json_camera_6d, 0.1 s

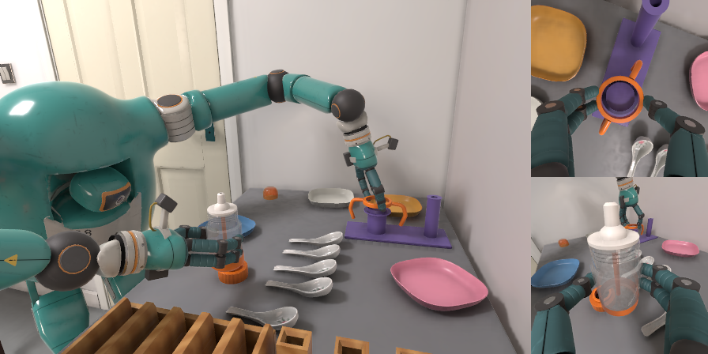R -73 110 548, 73 3 68, 67 18 -72, 55, tips 0 -39 145, 12 33 146, -12 33 146. L 267 52 754, 36 90 25, -5 28 -96, 59, tips 0 40 145, 12 -36 146, -12 -36 147. Base. Camera 368, -5 -96 -28
{"right": {"position": [-0.073, 0.110, 0.548], "rotation": [0.142, -0.983, -0.112, 0.670, 0.179, -0.720], "gripper": 0.055, "thumb": [0.000, -0.039, 0.145], "index": [0.012, 0.033, 0.146], "middle": [-0.012, 0.033, 0.146]}, "left": {"position": [0.267, 0.052, 0.754], "rotation": [0.934, -0.330, -0.140, -0.045, 0.280, -0.959], "gripper": 0.059, "thumb": [0.000, 0.040, 0.145], "index": [0.012, -0.036, 0.146], "middle": [-0.012, -0.036, 0.147]}, "base": [0.000, 0.000, 0.000]}

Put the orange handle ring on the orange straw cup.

{"right": {"position": [-0.073, 0.109, 0.547], "rotation": [0.142, -0.983, -0.112, 0.670, 0.179, -0.720], "gripper": 0.040, "thumb": [0.000, -0.004, 0.135], "index": [0.012, 0.005, 0.137], "middle": [-0.012, 0.006, 0.138]}, "left": {"position": [0.265, 0.015, 0.743], "rotation": [0.933, -0.331, -0.141, -0.046, 0.279, -0.959], "gripper": 0.044, "thumb": [0.000, 0.026, 0.143], "index": [0.012, -0.024, 0.144], "middle": [-0.012, -0.025, 0.145]}, "base": [0.000, 0.000, 0.000]}
